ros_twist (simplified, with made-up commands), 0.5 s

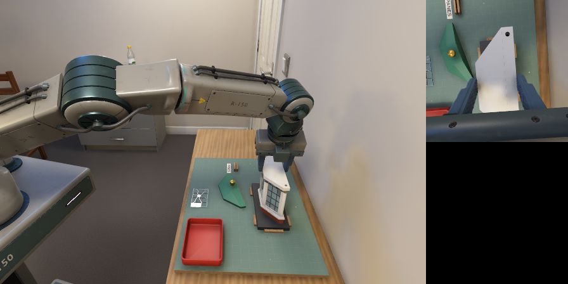R 690 306 156, -7 30 -95, 97 22 0, 56. Camera 687 -264 554, -24 83 -51, 96 27 -1

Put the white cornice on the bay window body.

twist: {linear: {x: 0.001, y: 0.000, z: -0.024}, angular: {x: 0.00, y: 0.00, z: 0.00}}
gripper: {position: 0.046}
